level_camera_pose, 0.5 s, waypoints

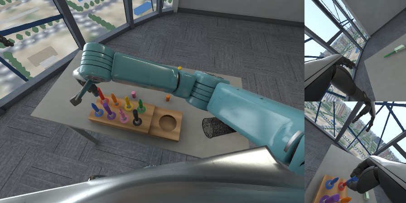R -216 406 285, -4 100 3, -76 -5 64, 13, tips 15 32 124, 21 59 125, 4 62 125. L -493 308 349, 0 99 14, 1 14 -99, 96, tips 15 12 123, 21 -106 124, 4 -106 125. Base. Head -10 60. Camera 617, 0 86 51, 100 0 0
R446601321496600503424495564013t500500500i500500500m500500500 L377577337500599514501514401096t500500500i500500500m500500500 B500500500 E500500

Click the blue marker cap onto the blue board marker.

R438610319496600503421495562010t500501500i500499499m500498499
